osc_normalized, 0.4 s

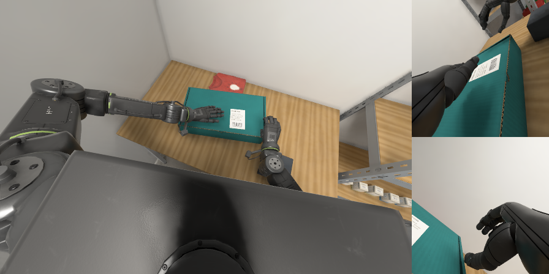R 451 -191 949, 75 -1 -67, 67 -1 75, 41, tips 12 13 104, 17 66 105, 3 67 105, -11 67 102, -23 69 92. L 437 62 911, 12 -26 -96, -51 81 -28, 25, tips 46 -87 63, 22 -120 82, 4 -129 86, -15 -122 82, -33 -103 71. Base. Camera 111 11 1491, 40 7 -91, 18 -98 0

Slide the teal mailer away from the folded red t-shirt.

[-0.053, -0.061, 0.117, 0.000, 0.004, -0.014, -0.20, -0.001, -0.019, 0.003, 0.003, 0.020, 0.003, 0.000, 0.024, 0.000, 0.001, 0.017, 0.000, 0.000, 0.020, 0.000, 0.182, 0.190, 0.093, -0.138, 0.117, 0.277, 0.37, 0.000, 0.000, 0.000, 0.002, -0.006, -0.004, 0.000, 0.000, 0.000, 0.000, 0.000, 0.000, 0.000, 0.000, 0.000, 0.000, 0.000, 0.000]
